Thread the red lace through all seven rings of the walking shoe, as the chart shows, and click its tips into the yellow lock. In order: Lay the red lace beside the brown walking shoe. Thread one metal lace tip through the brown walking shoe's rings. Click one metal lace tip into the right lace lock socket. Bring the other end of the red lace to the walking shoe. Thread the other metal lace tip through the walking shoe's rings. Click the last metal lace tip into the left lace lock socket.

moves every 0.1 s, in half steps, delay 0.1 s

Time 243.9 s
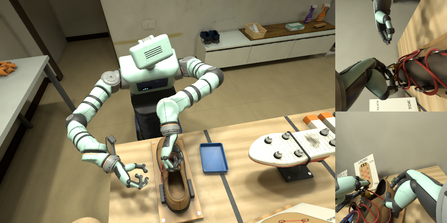C548 R474643306594531516518493402006t515526591i515553592m505536562e382655375 L500641311554569451553518583000t514470590i515451591m505464560e540620405

L501494504
L501492504i500501500
L501492502
L501492502t499499500
hold
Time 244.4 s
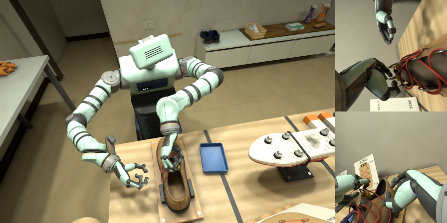C548 R474643306594531516518493402006t515526591i515553592m505536562e382655375 L500640311554569451553518583007t516475591i515448592m505464562e540619405

hold
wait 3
L501500502
hold
hold
hold
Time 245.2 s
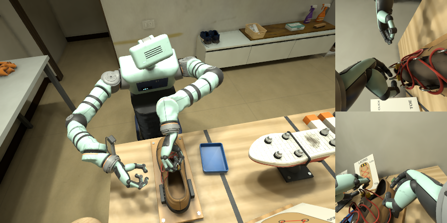C548 R474643306594531516518493402006t515526591i515553592m505536562e382655375 L500640311554569451553518583005t515474591i515448592m505464562e540619405

L501494502t500496500i501505500
L501492502
Li501505500
Lt500496499i500505499
Li500505499
Lt500501499i500505499
